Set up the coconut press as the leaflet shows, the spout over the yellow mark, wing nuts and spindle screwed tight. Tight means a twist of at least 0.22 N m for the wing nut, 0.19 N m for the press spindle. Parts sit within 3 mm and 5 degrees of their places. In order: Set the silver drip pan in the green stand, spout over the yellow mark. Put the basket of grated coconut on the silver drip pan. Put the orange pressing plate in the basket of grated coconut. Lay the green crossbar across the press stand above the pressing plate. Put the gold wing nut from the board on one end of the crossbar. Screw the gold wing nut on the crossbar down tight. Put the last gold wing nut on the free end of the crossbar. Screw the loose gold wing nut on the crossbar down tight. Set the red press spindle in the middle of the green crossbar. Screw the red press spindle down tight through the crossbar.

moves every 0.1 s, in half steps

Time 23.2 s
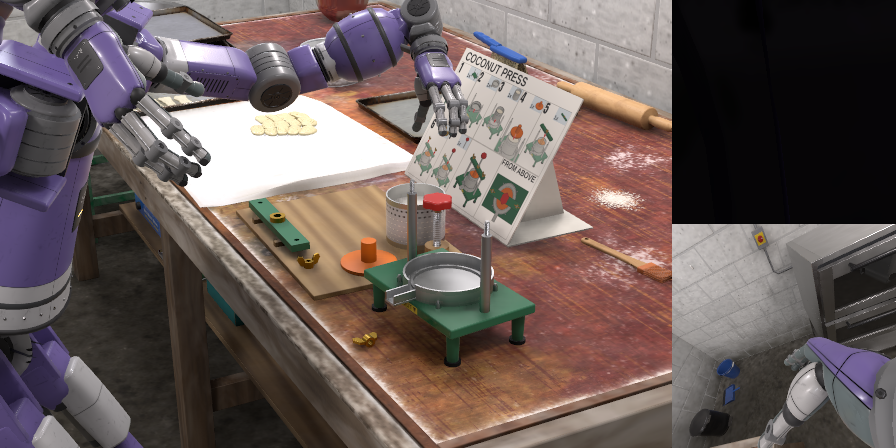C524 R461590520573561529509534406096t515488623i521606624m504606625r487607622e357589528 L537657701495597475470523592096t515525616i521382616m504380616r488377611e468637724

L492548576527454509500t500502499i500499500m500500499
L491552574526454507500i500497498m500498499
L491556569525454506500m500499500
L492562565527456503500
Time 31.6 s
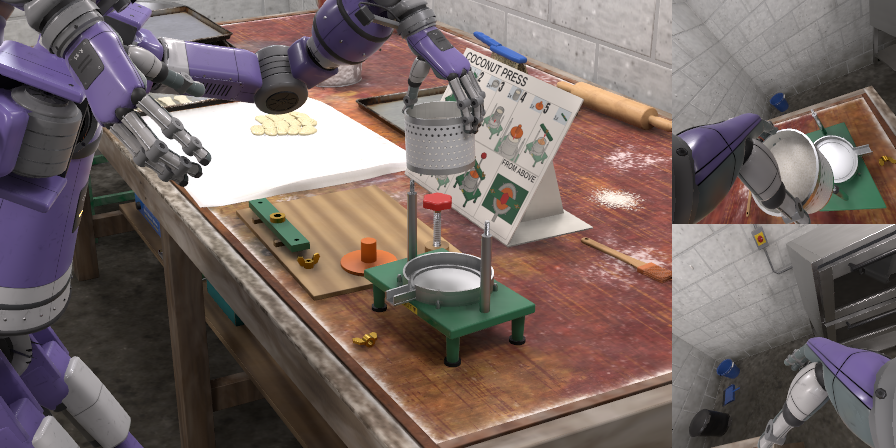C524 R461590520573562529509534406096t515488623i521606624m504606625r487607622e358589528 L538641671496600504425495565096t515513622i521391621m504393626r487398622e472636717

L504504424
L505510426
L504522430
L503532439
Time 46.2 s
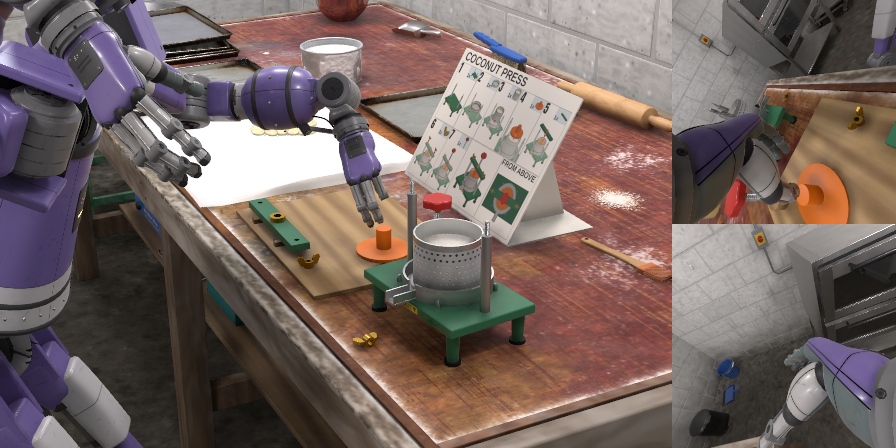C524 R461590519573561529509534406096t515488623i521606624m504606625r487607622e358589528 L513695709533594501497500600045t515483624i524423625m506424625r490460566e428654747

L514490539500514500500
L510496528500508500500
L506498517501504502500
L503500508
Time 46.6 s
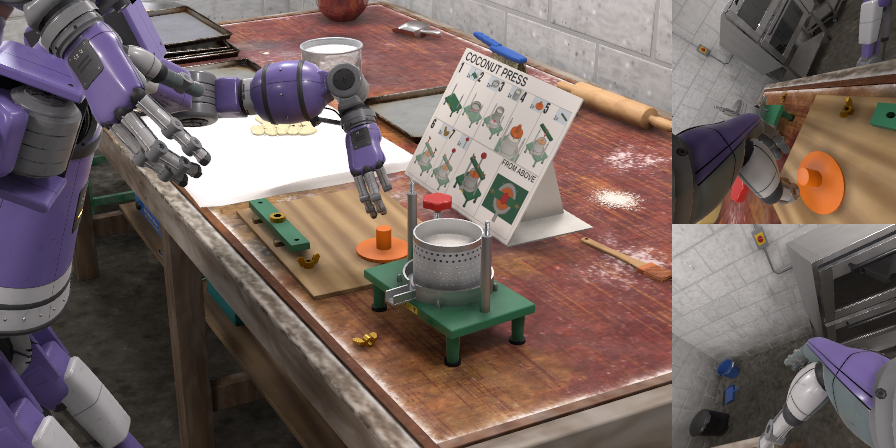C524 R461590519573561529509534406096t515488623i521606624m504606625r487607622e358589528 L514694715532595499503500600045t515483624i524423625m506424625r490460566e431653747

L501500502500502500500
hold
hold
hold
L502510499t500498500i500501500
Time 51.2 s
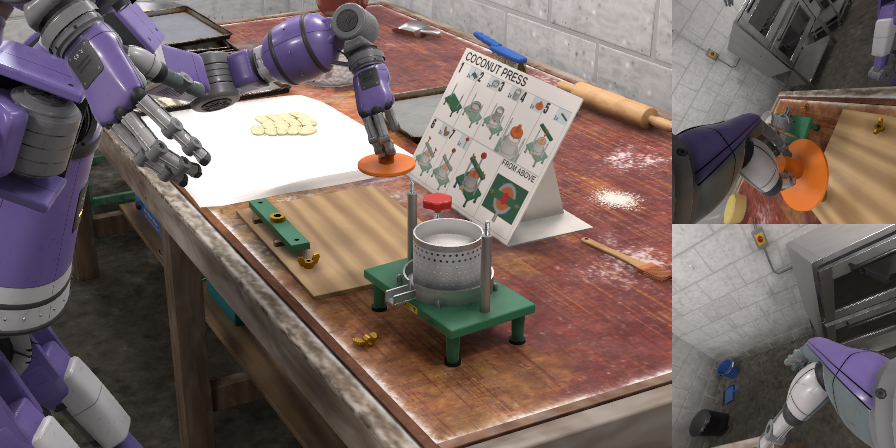C524 R461590520573561529509534406096t515488623i521606624m504606625r487607622e358589528 L519663710533594499503500600019t515469624i524435625m506436625r490456556e441644747

L520418439
L526432425
L531442412500498500500
L532458403
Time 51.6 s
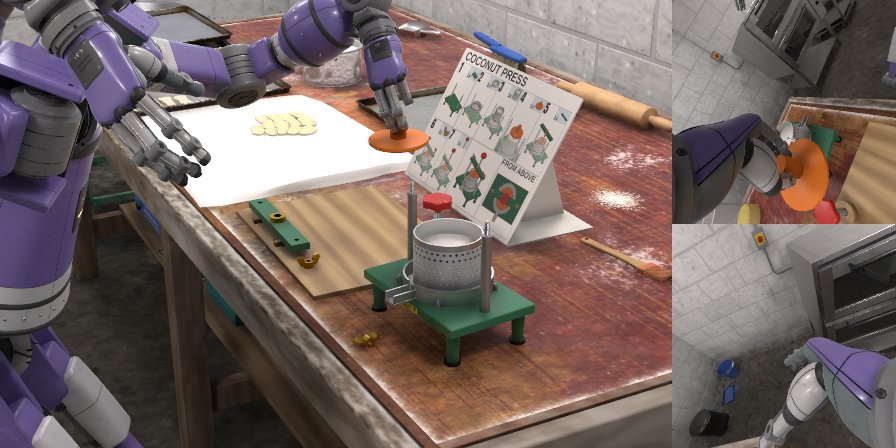C524 R461590520573562529509534406096t515488623i521606624m504606625r487607622e358589528 L524649695532595499503500600019t515469624i524435625m506436625r490456556e454641739

L534468400
L533478398
L534484396
L535492398
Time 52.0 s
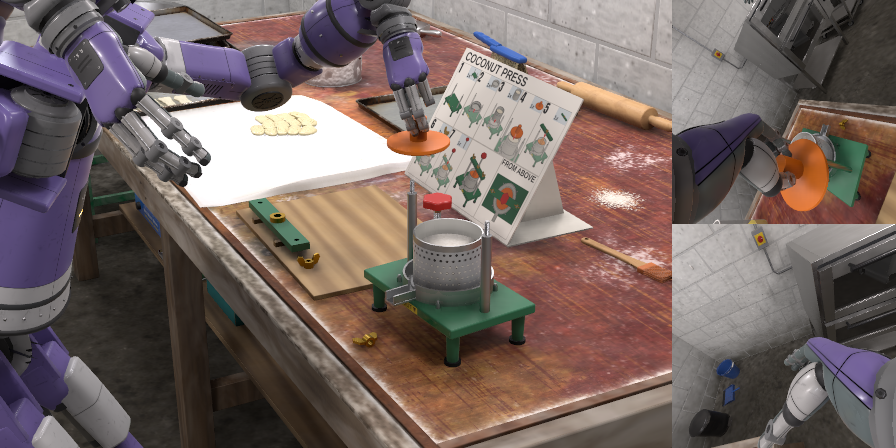C524 R461590520573562529509534406096t515488623i521606624m504606625r487607622e358589528 L531644674532595500502500600019t515469624i524435625m506436625r490456556e466638726

L534500400
L531516410
L528534419
L520556437
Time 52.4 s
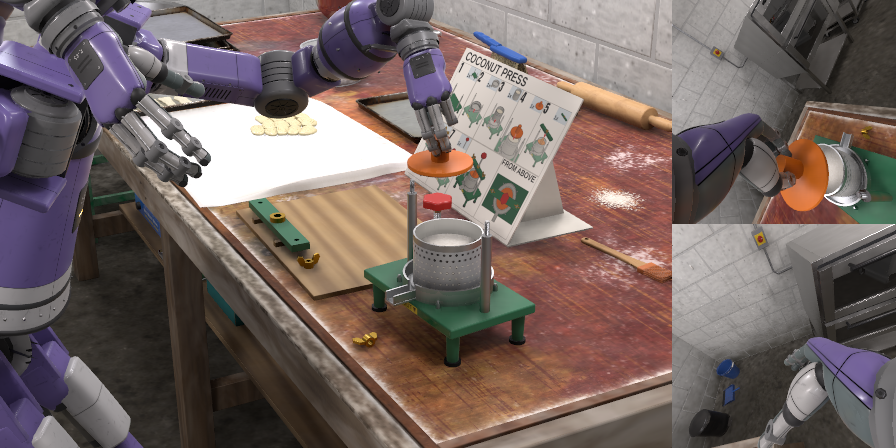C524 R461590519573562529509534406096t515488623i521606624m504606625r487607622e358589528 L537647655532595500502500600019t515469624i524435625m506436625r490456556e474638713

L514572457499498498500
L508580476
L504574492
L500556500
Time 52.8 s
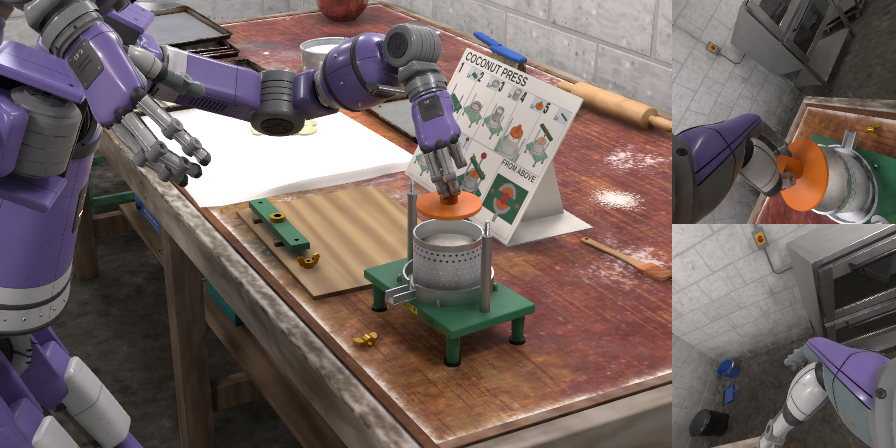C524 R461590519573561529509534406096t515488623i521606624m504606625r487607622e358589528 L539661649533595500501500600019t515469624i524435625m506436625r490456556e472645710

L498538501
L500516500
L500504500
hold
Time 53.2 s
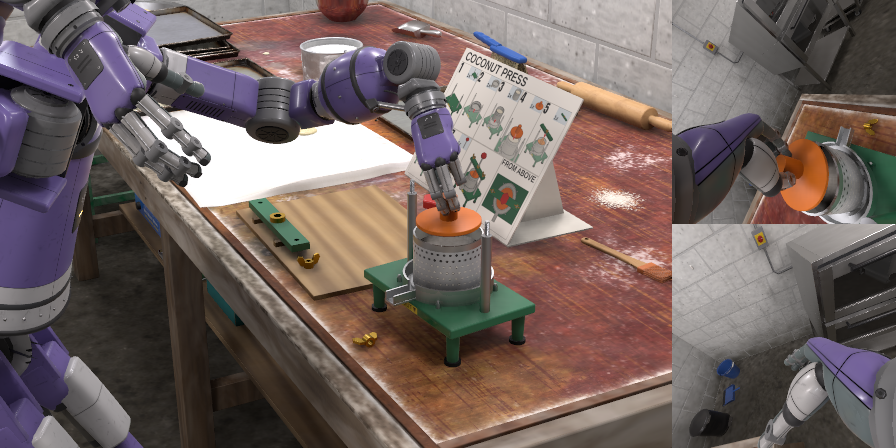C524 R461590519573561529509534406096t515488623i521606624m504606625r487607622e358589528 L539667649533594500501500600019t515469624i524435625m506436625r490456556e471648710

hold
hold
L501504502499500503500
L501508504498500505500
L501514504498500507500
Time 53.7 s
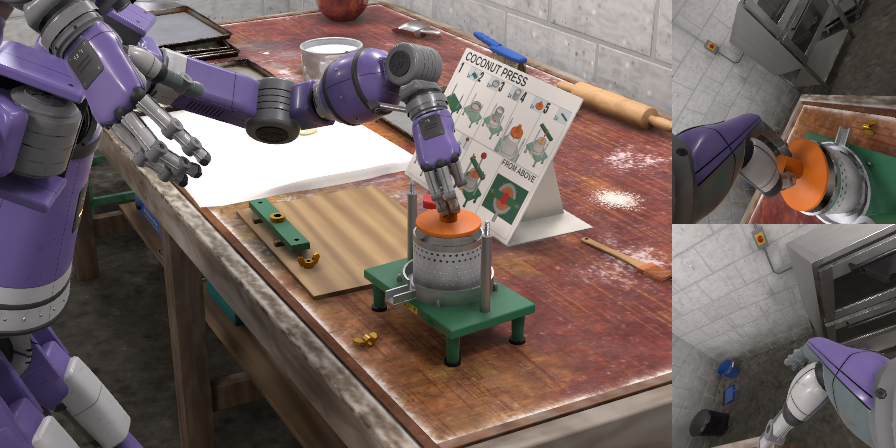C524 R461590519573561529509534406096t515488623i521606624m504606625r487607622e358589528 L539668649531595499501501600019t515469624i524435625m506436625r490456556e471648710

L503520503498500507500
L503528501
L500532500499500503500
L498530501
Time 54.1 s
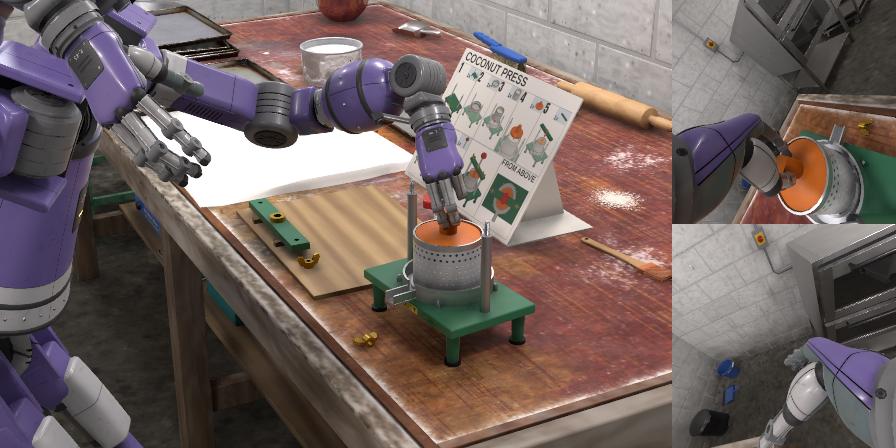C524 R461590519573561529509534406096t515488623i521606624m504606625r487607622e358589528 L540674649528596498501502600019t515469624i524435625m506436625r490456556e470650709

L500526500
L500518500
L500512500t503470488i498516494m499516493
Lt501489497i499506498m500506498
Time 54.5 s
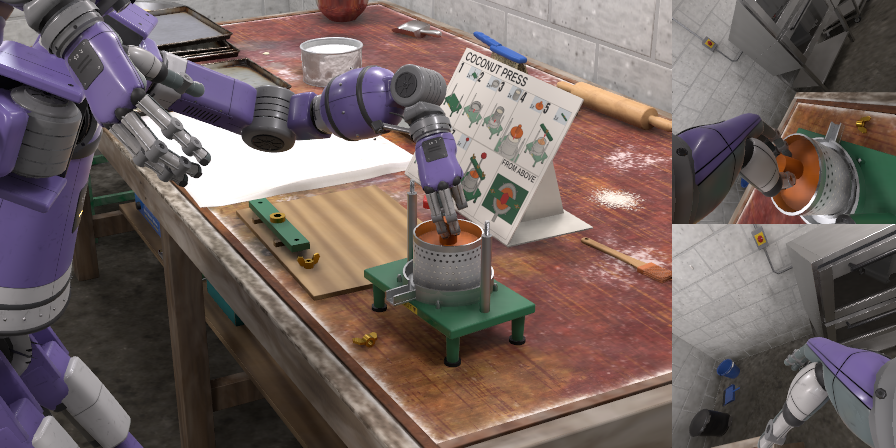C524 R461590519573561529509534406096t515488623i521606624m504606625r487607622e358589528 L540677649528596498501502600019t515470624i524435625m505436625r490456556e469651709

Lt500501500i500499500m500499500
Lt500501500i500499500
Lt500501500i500498500m500498500
Lt500501500i500498500m500498500
Lt500506500i500495500m500495500r500501502
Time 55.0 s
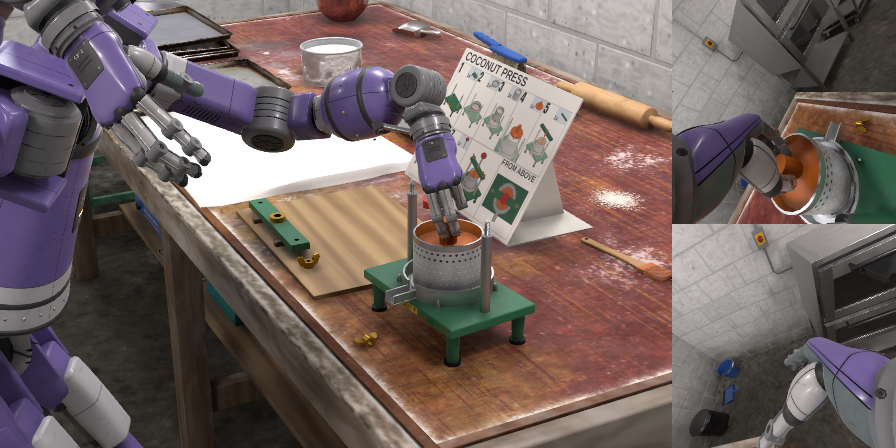C524 R461590519573561529509534406096t515488623i521606624m504606625r487607622e358589528 L540677650528596498501502600026t515472624i524431625m506433626r490457556e469651709

Lt500508500i500493500m501493500r500501505
Lt500506500i500496500m501496500r500501505
Lt500502500i499500500r500501505
Li500502500r500501505
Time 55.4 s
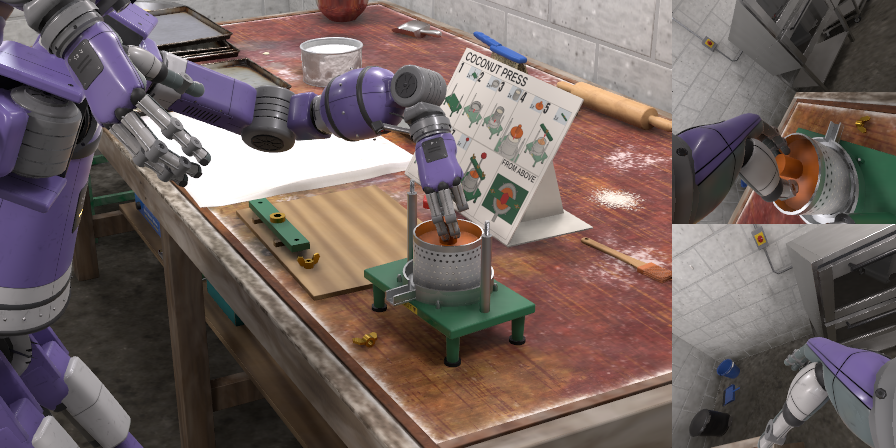C524 R461590519573561529509534406096t515488623i521606624m504606625r487607622e358589528 L540677650528596498501502600037t515479624i524426625m507427626r490458561e469651709

Lr500501504
Lr500501503
hold
hold
L500494500
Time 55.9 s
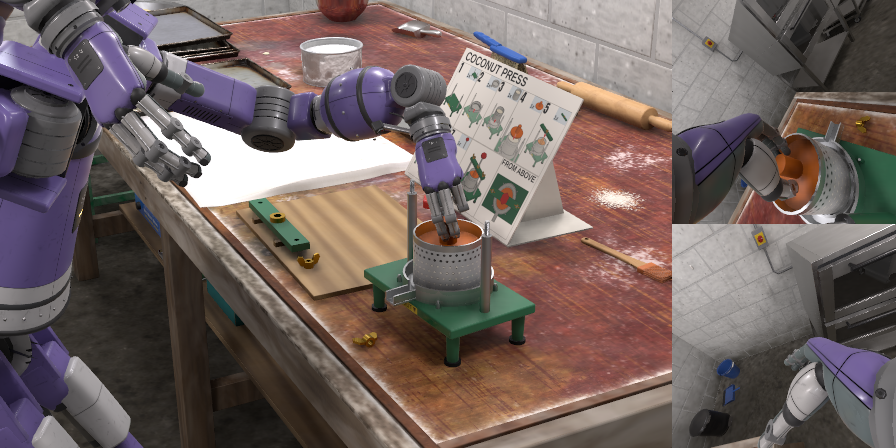C524 R461590519573561529509534406096t515488623i521606624m504606625r487607622e358589528 L540677650528596498501502600036t515479624i524428625m507428626r490459566e469651709

L500486500
L497468499e507482506
L496452500
L494436500
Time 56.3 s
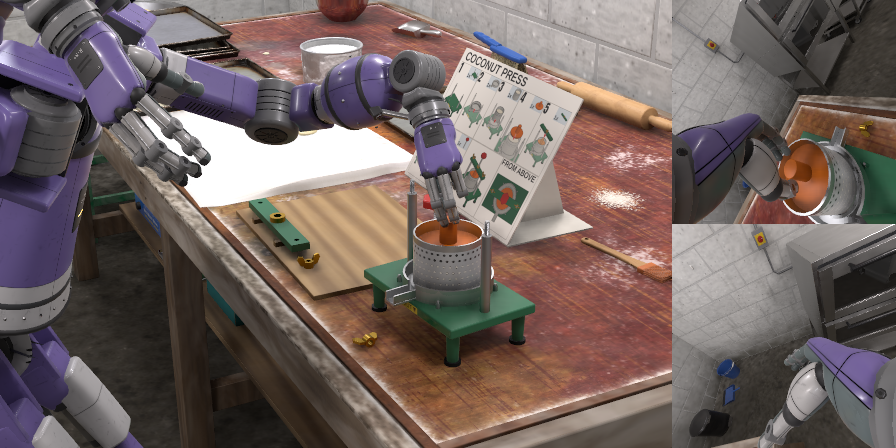C524 R461590519573561529509534406096t515488623i521606624m504606625r487607622e357589528 L539669649528596498501502600036t515479624i524428625m507428626r490459566e470648710

L492432501
L492440501
L494460502
L496480501
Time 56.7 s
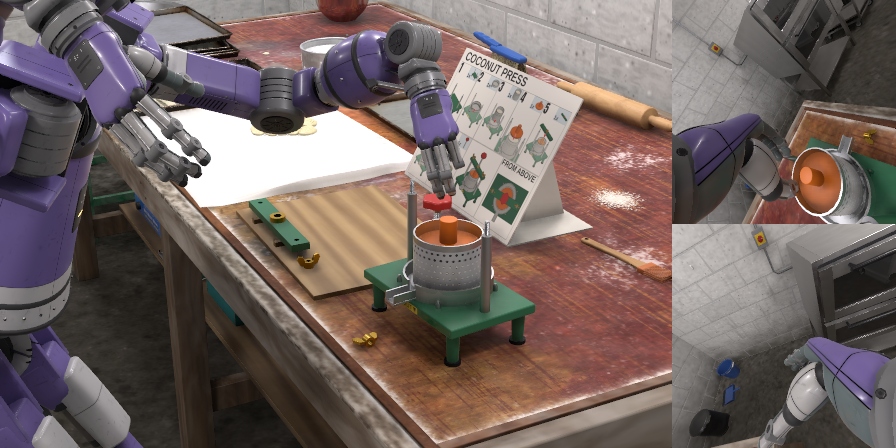C524 R461590519573561529509534406096t515488623i521606624m504606625r487607622e358589528 L538659650528596498501502600036t515479624i524428625m507428626r490459566e472644710

hold
hold
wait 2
L496498506498496501500t500506500i500494500m500494500
L489494517496492501500t500510500i500490500m500490500
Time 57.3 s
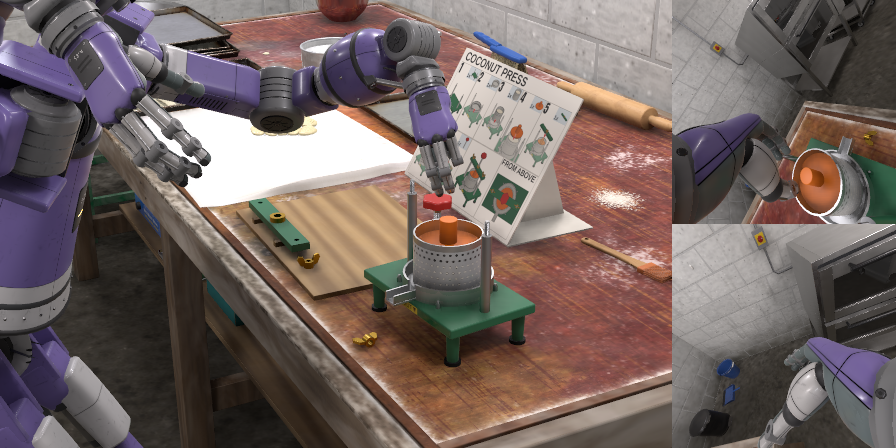C524 R461590519573561529509534406096t515488623i521606624m504606625r487607622e358589528 L537658650527596498499503600043t515482624i524424625m507424626r490459566e472644711

L476492534494484502500
L465492549491476503500
L453492564487468505500
L446496573485464506500
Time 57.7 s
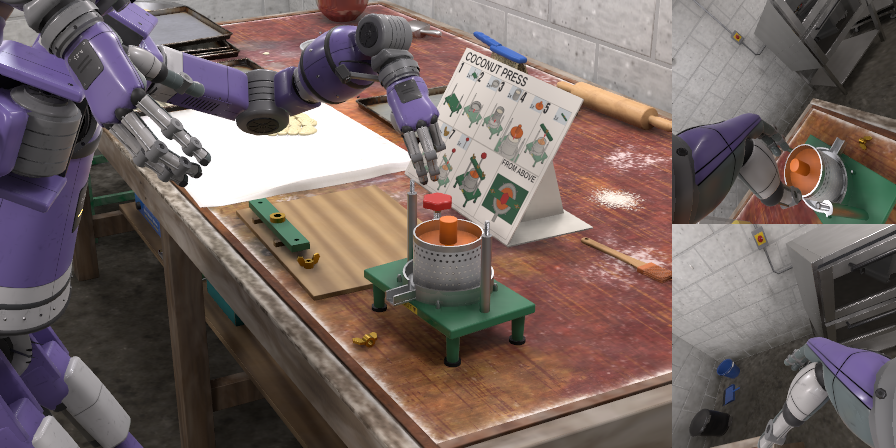C524 R461590519573561529509534406096t515488623i521606624m504606625r487607622e357589528 L529656661526596496481510598056t515489624i524418625m507418626r490459566e465648722

L443498576485462506500
L442502579486462507500
L440504582484460508500
L439508584484460508500
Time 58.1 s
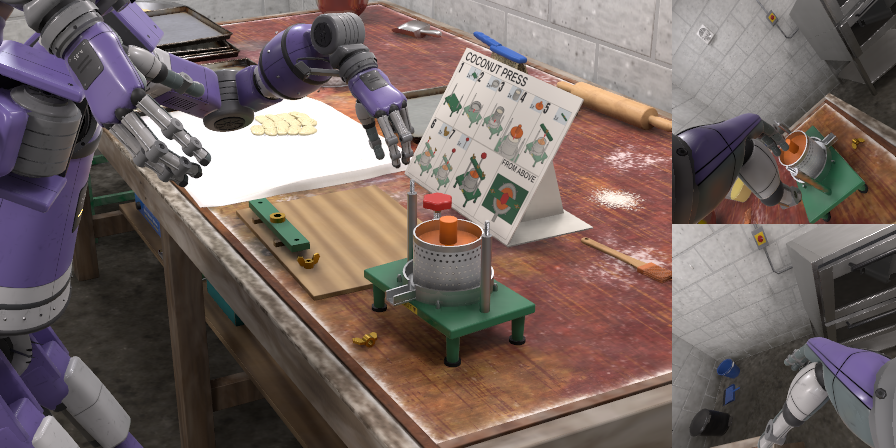C524 R461590519573561529509534406096t515488623i521606624m504606625r487607622e357589528 L517657677524597492454519587056t515489624i524418625m507418626r490459566e447651738

L439510584484458508500
L439512584486458509500
L437514585486458509500e380476557
L439516582487460511500e386498531
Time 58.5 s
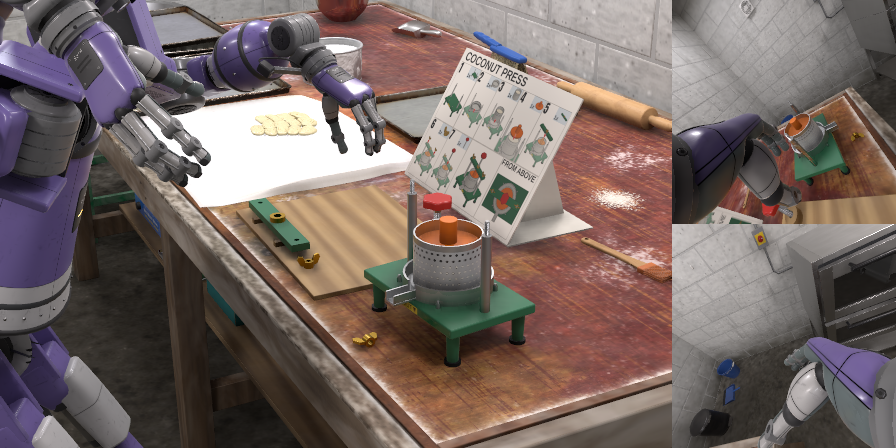C524 R461590519573561529509534406096t515488623i521606624m504606625r487607622e357589528 L504659695521597488430524567056t515489624i524418625m507418626r490459566e424648752

L439522582485460512500e389526507
L439524582487458511500e396546485
L439528584488458513500
L440530586488458513500
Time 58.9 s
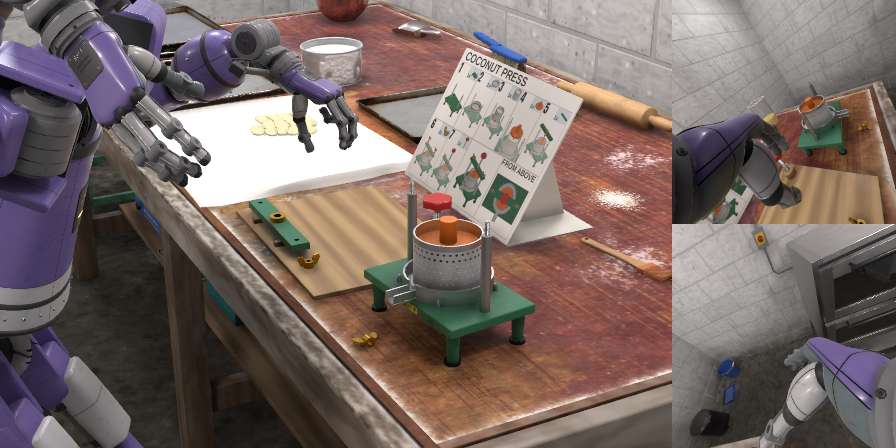C524 R461590519573561529509534406096t515488623i521606624m504606625r487607622e358589528 L491664711518597484412523541056t515489624i524418625m507418626r490459566e402656750

L440536582488458513500
L442540579490458512500
L444546578490458514500
L445552576488458515500
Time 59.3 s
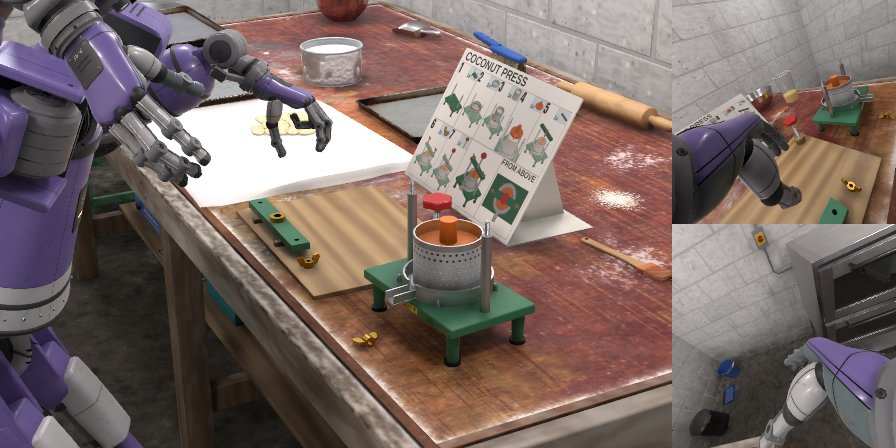C524 R461590519573561529509534406096t515488623i521606624m504606625r487607622e358589528 L480671727516597481402518511056t515489624i524418625m507418626r490459566e385664741

L449560570488458515500
L453566564488460515500
L462570552490462514500
L467576544492462514500
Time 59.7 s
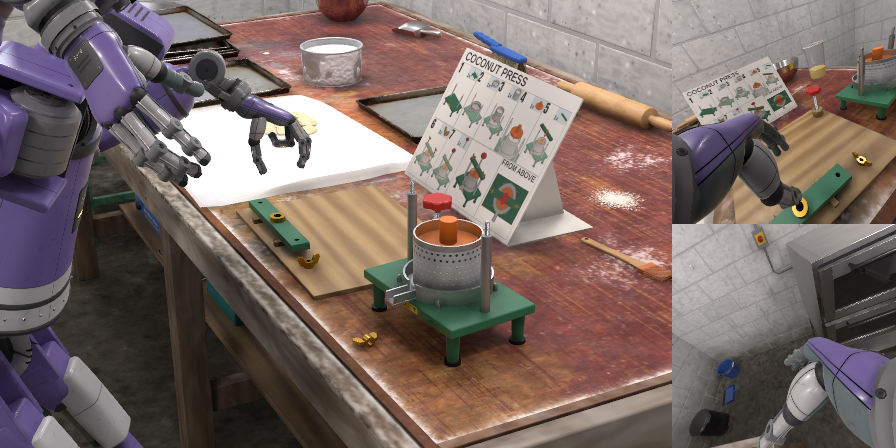C524 R461590519573561529509534406096t515488623i521606624m504606625r487607622e358589528 L470685740513596477402508482056t515489624i524418625m507418626r490459566e375668732

L475574530491466512500
L482566521493472511500
L491548512496480508500
L498532505498486505500
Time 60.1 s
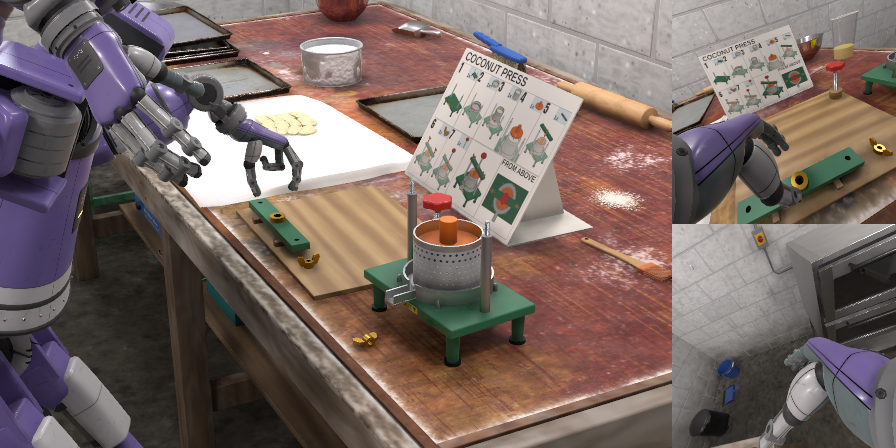C524 R461590519573561529509534406096t515488623i521606624m504606625r487607622e358589528 L467697744511596475407501464056t515489624i524418625m507418626r490459566e371671725

hold
L500506500
hold
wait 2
L501510497t500498500i500502500m500502500
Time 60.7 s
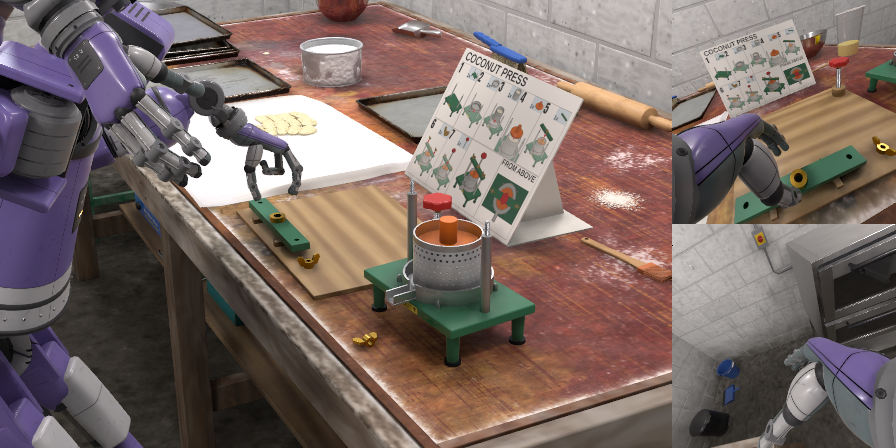C524 R461590519573561529509534406096t515488623i521606624m504606625r487607622e358589528 L467698744510596474407500462056t515489624i524418625m507418626r490459566e371672724

L502522495
L504538492
L505550490
L503552490
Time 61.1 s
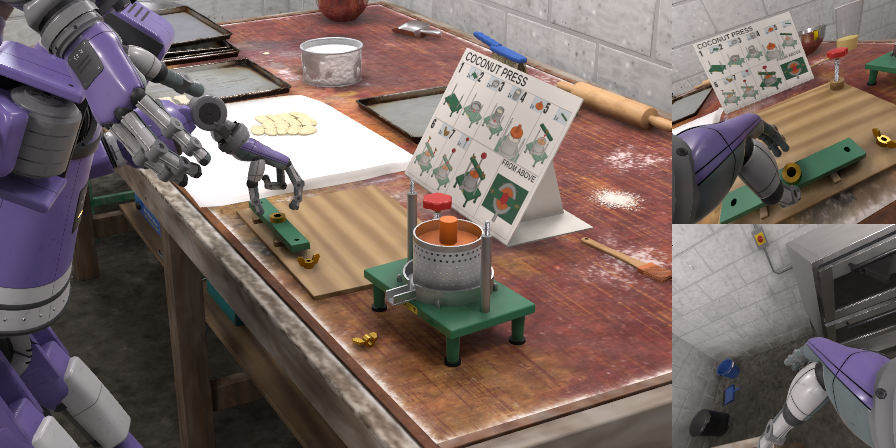C524 R461590519573561529509534406096t515488623i521606624m504606625r487607622e358589528 L468707742510596474407500462052t515487624i524420625m507419626r490459566e371674722

L502546493e502514476
L499532498
L500520500
L500510500
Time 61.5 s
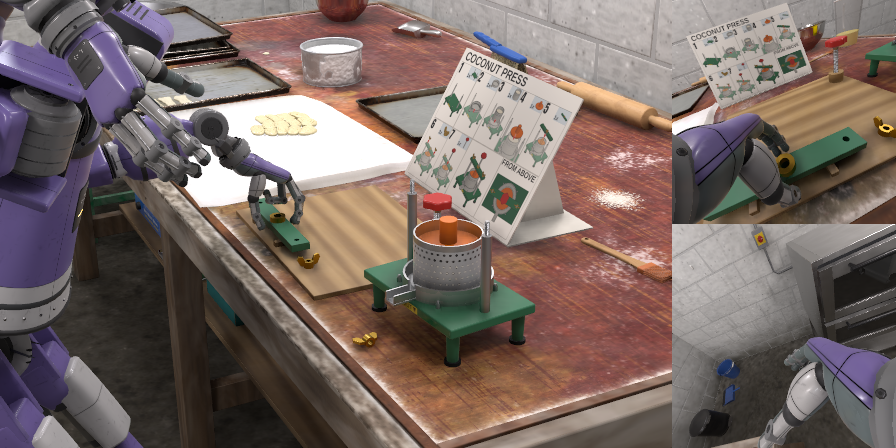C524 R461590519573561529509534406096t515488623i521606624m504606625r487607622e358589528 L468713741510596474407500462052t515487624i524420625m507419626r490459566e372676718

hold
hold
Lt500497500i500503500m500504499
Lt500495500i500505500m500506499
Li500505500m500505500
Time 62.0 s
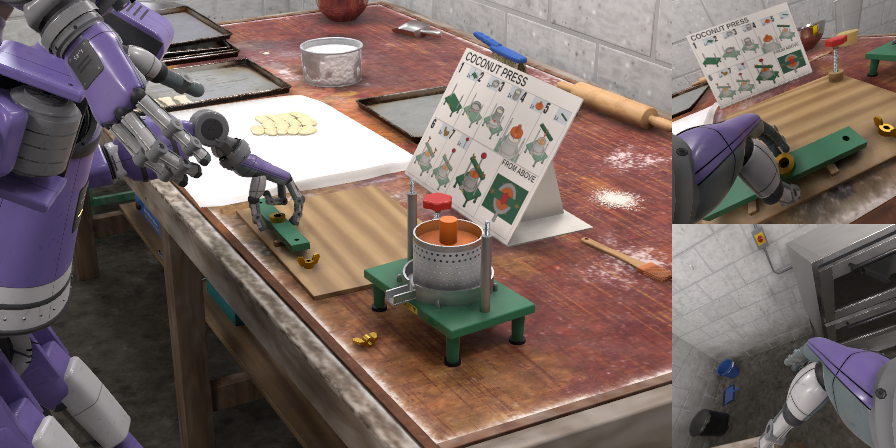C524 R461590519573561529509534406096t515488623i521606624m504606625r487607622e358589528 L468713741510596474407500462047t515484624i524422625m507423625r490459566e372676718

Lt500496500i500505500m500504500
Lt500496500i500505500m500504500
Lt500496500i500505500m500505500
Lt500496500i500505500m500505500
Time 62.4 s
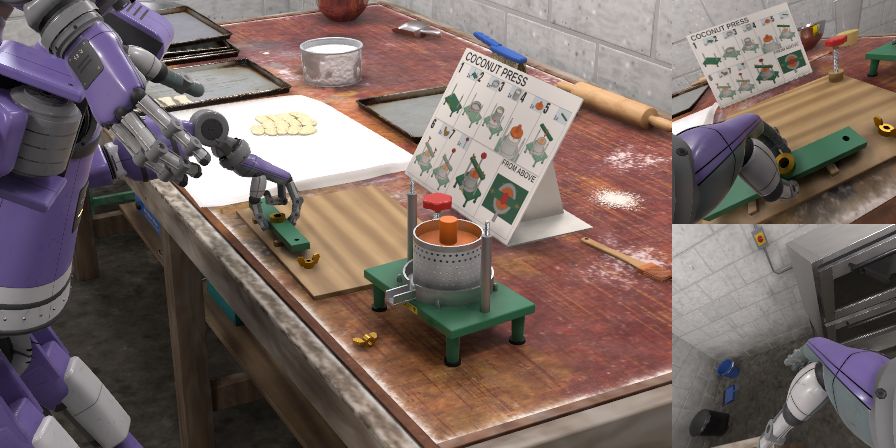C524 R461590519573561529509534406096t515488623i521606624m504606625r487607622e358589528 L468713741510596474407500462036t515479624i524429625m507429625r490459566e372676718

Lt500496500i500505500m500505500
Lt500494499i499503499m500503499
Lt502477494i498510497m499510496r500500498
Lt504463486i497518494m499517493r500500497
Lt504459482i498521493m499519491r500500497
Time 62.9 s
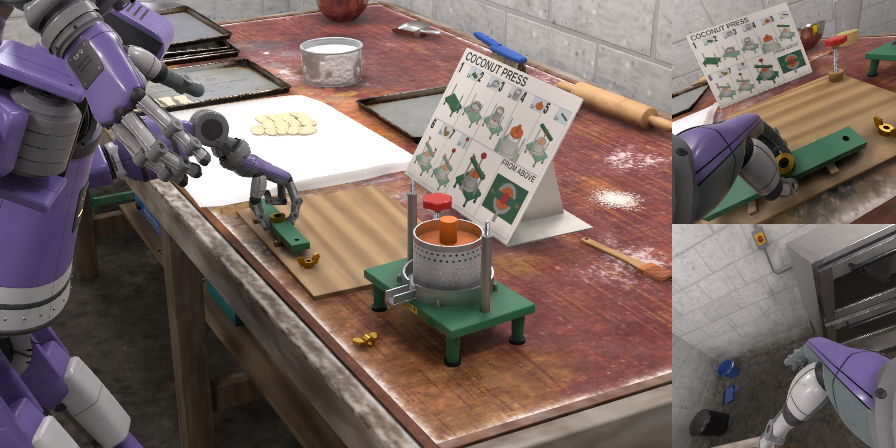C524 R461590519573561529509534406096t515488623i521606624m504606625r487607622e358589528 L468713741510596474407500462030t515476624i523431625m506431625r490459564e372676718

Lt505459482i498522493m499521491r500500497
Lr500500497
Lr500500497
Lr500500497
